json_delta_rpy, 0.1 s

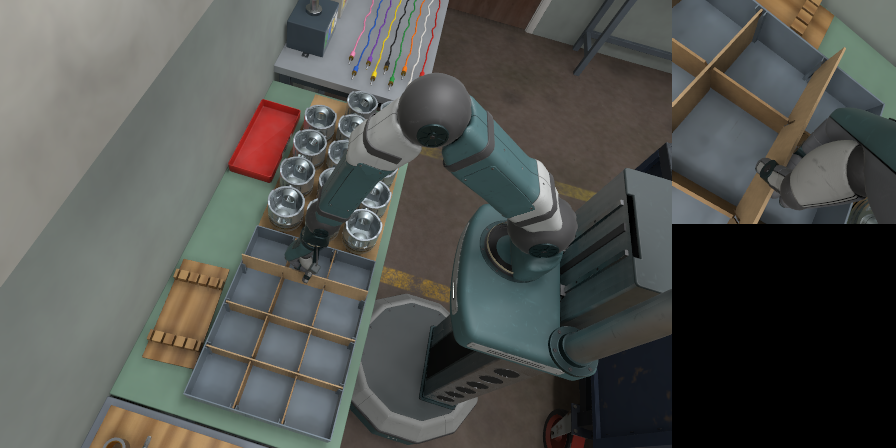R 446 69 88, -48 10 -87, 87 -10 -49, 0, tips 36 55 117, 19 42 117, 5 43 114. Base. Camera 390 491 1069, 3 -51 -86, -96 -27 12

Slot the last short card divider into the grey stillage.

{"arm": {"position": {"x": -0.1, "y": 0.8, "z": -2.1}}}
